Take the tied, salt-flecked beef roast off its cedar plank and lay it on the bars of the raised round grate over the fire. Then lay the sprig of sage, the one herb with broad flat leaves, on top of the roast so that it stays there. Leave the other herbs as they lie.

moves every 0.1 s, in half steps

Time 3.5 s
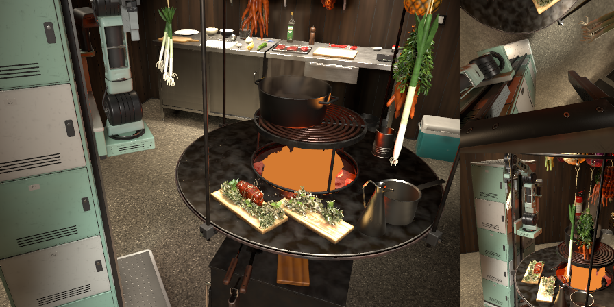C529 R432560519500600500539500408110e401544586

R499498502500500500493
R517514501500504500500
R544538501500512500484
R570562502500520500500
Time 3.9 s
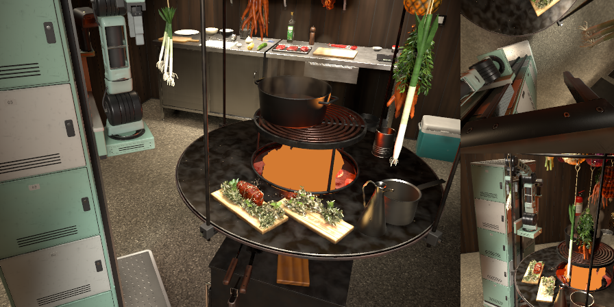C529 R437564519500600500534500406094e401544586

R585574502500526500492
R591580503500530500500
R592580501498530499492
R592580501499532497500
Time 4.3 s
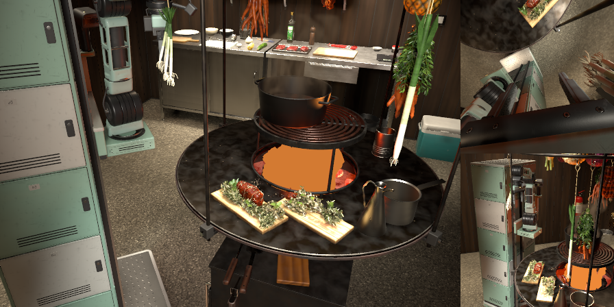C529 R455580519499600500516500401078e403544584

R590580502499534497491
R590582502501536498500
R590582502500536500492
R588584501500536500500
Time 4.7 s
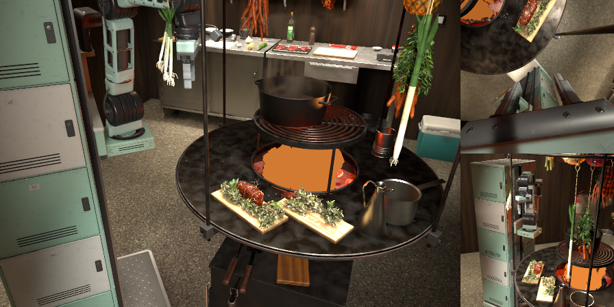C529 R473596520499600500492500400061e410545578

R583588501498538499497
R579590502499538497500
R576592503501538498500
R574594502501536498500
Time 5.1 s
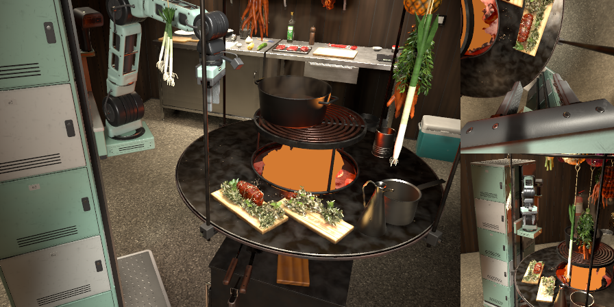C529 R487612520500600500470500405058e419548571

R572598503500536500500
R567600503498536499500e554524459
R564602501498536499500
R557604500499534497500
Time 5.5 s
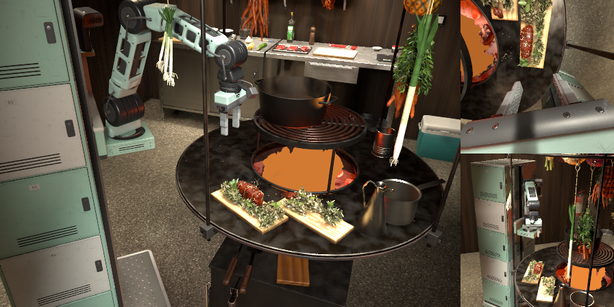C529 R502634520499600500446500416058e430552563

R555608501501532498500
R547610502500530500500
R543614502498528499500
R535612501498524499500
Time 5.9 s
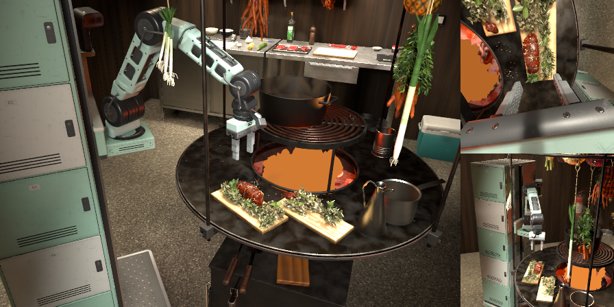C529 R512656520499600500430500428058e442560558

R527608499499518497500
R520596500
R513576501
R507548503500500500500
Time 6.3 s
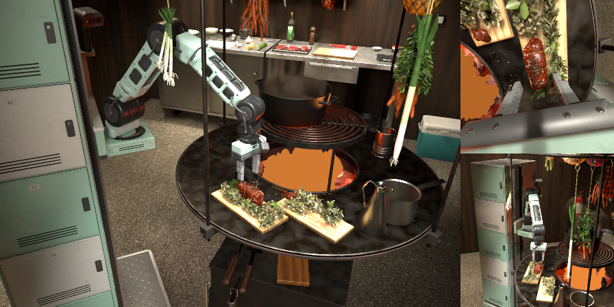C529 R516674520500600500426500433058e452567554

R502522501
hold
R497496501
hold
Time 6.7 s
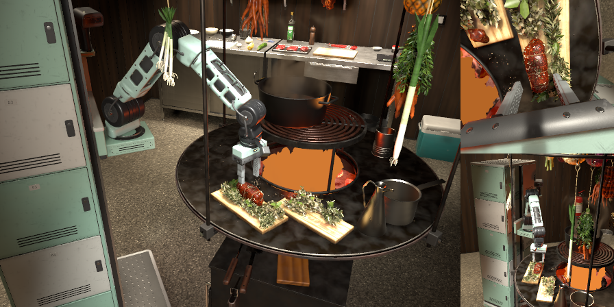C529 R516675520500600500426500433058e453569553

hold
hold
R496496503
R495494502
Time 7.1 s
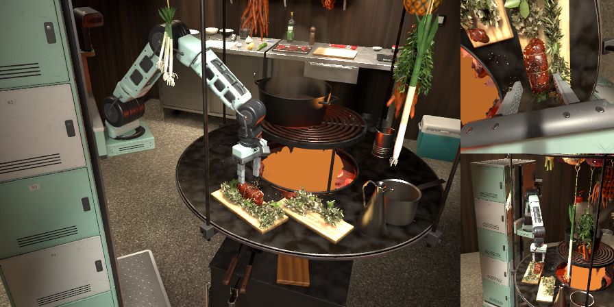C529 R516675520500600500426500433058e453569553

hold
hold
hold
R504504497491502491500
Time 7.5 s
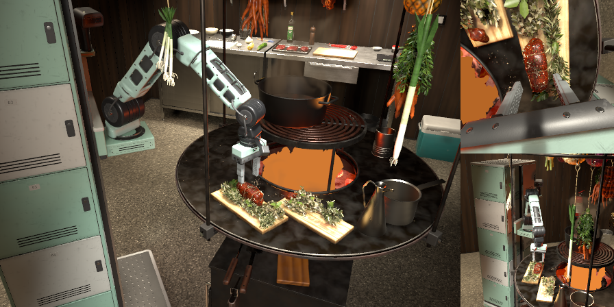C529 R516675520500600500426500433058e453568553

R508512493482504483500
R509516491474506479500
R509518491474506479500
R506522492481504484500
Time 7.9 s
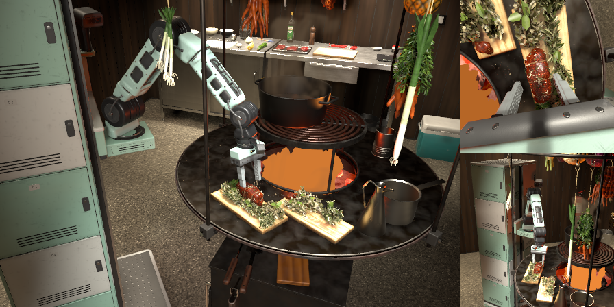C529 R518678518511598486424499435058e453566558

R503530495489502490500
R501532498
R500528500
R497516501
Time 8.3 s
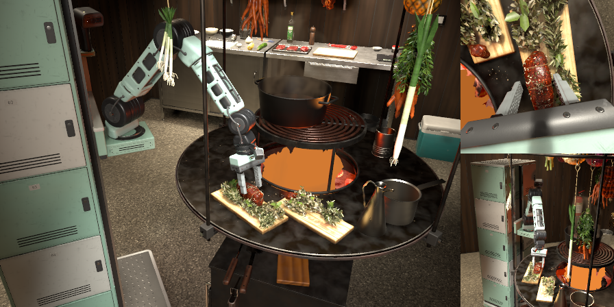C529 R519684517515597481423500436058e456568559

R496506503
R496502503501500498496
R496502503
hold
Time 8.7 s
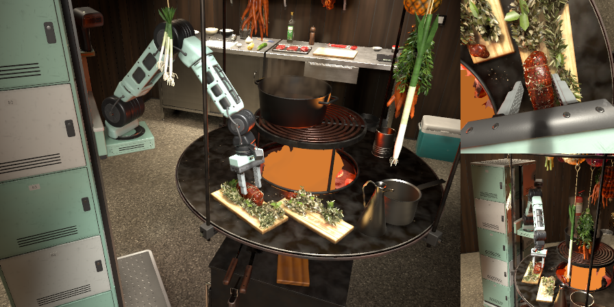C529 R518685517516597481423500436055e456568559

R496502503500502500496
hold
R499496502500500500496
R497496501
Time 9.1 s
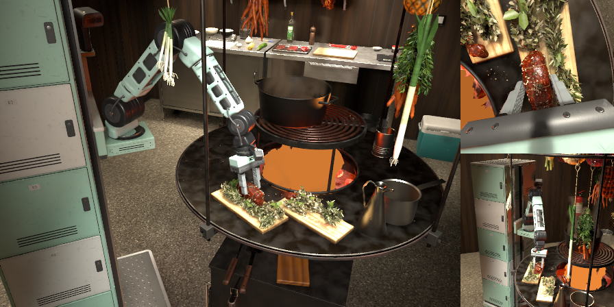C529 R518685517515597481423500436048e456568559

R497496501500500500496
hold
R497496501500500500496
hold
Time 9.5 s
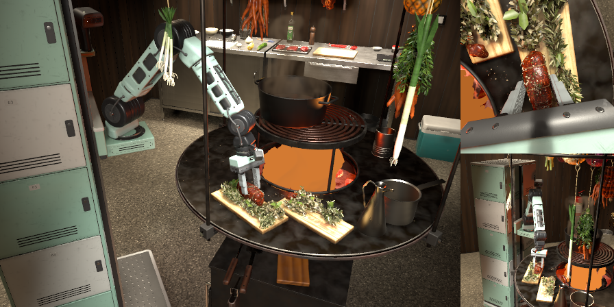C529 R518685517515597481423500436047e456568559

hold
R499468502
R499436502
R503400504501500498506e454462514
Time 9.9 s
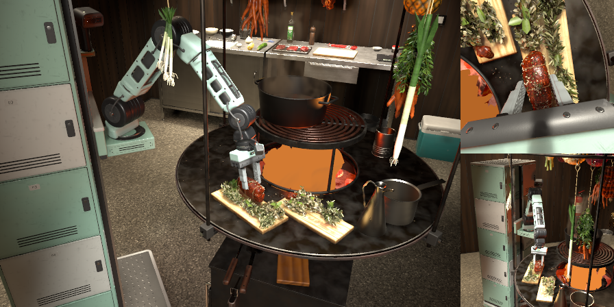C529 R519678517515597481423500436046e454566560

R506384505501498498500e449462514
R512374508503492499500e448464513
R512372508504484497500
R515372509507474494500
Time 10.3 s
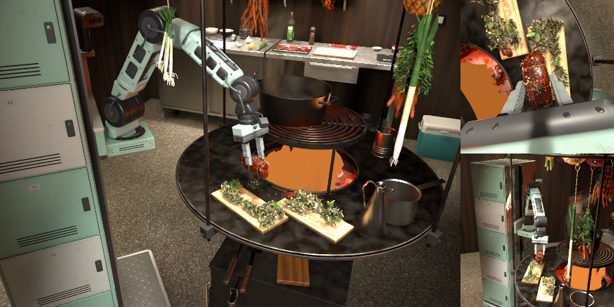C529 R521655518517597484428502431046e444559562

R517374510510468493500
R528376515511464494500
R540382519510464493500
R560394522510462493500
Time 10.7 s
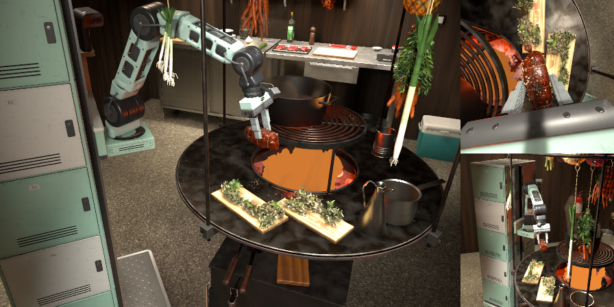C529 R528632521524597496446510416046e439557561

R578412526511460494500
R598440531511460494500
R610464534511462492500
R615484536511466492500
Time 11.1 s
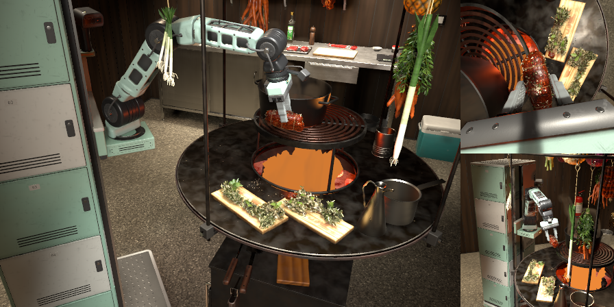C529 R547622527526596510470518406046e450566555

R612496535510468493500
R604514542507472494500
R593528546505478494500
R568536547504488495500
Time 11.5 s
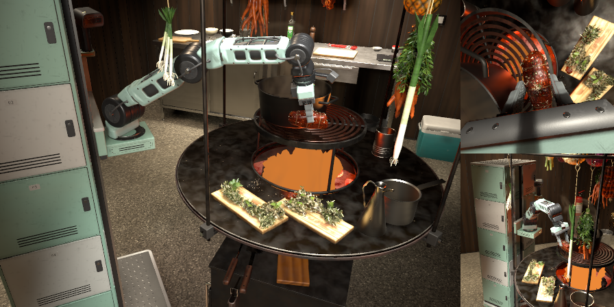C529 R567626535526594519487523404046e471587552

R544538538
R518522524
R504508511
hold
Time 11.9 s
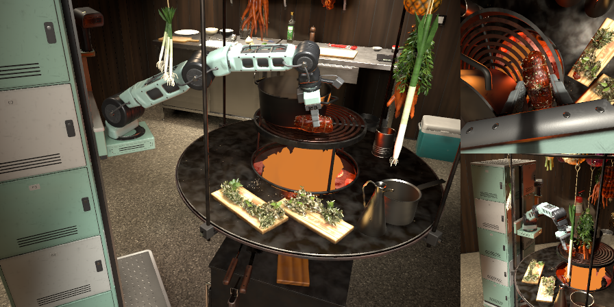C529 R571631539527594520488524404046e476593554

hold
hold
R495510502
R496524503
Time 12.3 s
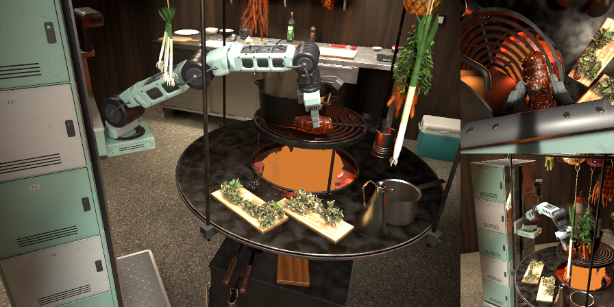C529 R571632539527594520488524404046e476592554

R496530503
R496524503500500500518
R495512502
hold
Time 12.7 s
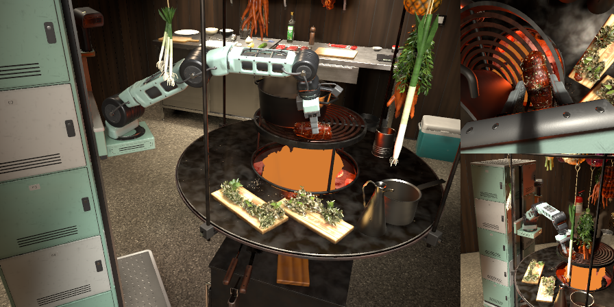C529 R571637539527594520488524404051e474591554

hold
hold
hold
hold
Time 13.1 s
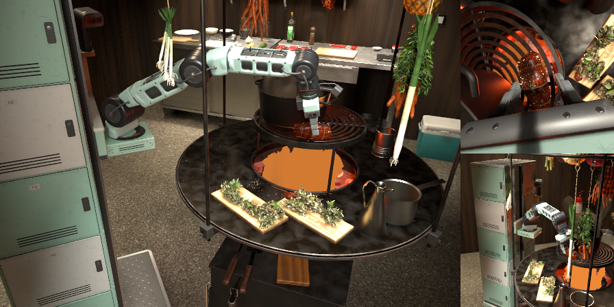C529 R571637539527594520488524404064e474591553

hold
R482472496
R465446490
R438426486
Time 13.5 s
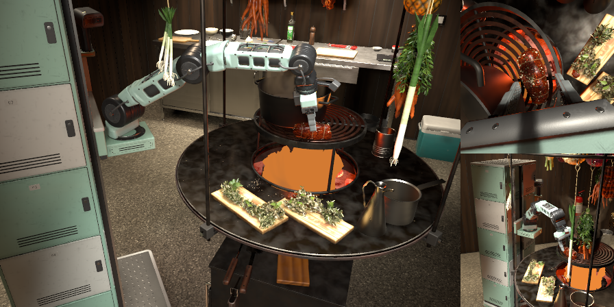C529 R567631538527594520488524404064e472588553

R418432490498498499500
R397454498497494501500e400400497
R384482507496488503496
R379502509493478506500
